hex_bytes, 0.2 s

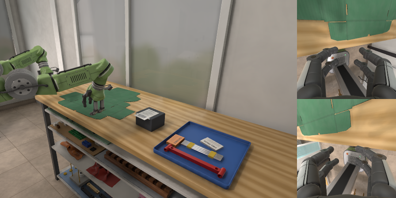R -284 402 894, -36 88 30, 67 47 -57, 53, tips 18 -39 147, 18 30 147, -18 30 147, -18 -29 147. L -625 402 1181, 36 88 -31, 68 -47 -57, 52, tips 18 39 147, 18 -29 147, -18 -29 147, -18 29 147. Base. Camera 508, 1 36 93, 100 -3 0

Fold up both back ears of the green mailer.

7FB8007FD800800800B2C8008708008007DD8018007DD8018008168017FB8027FE800800800B2E8007958008008188018008198018007E8801800800800
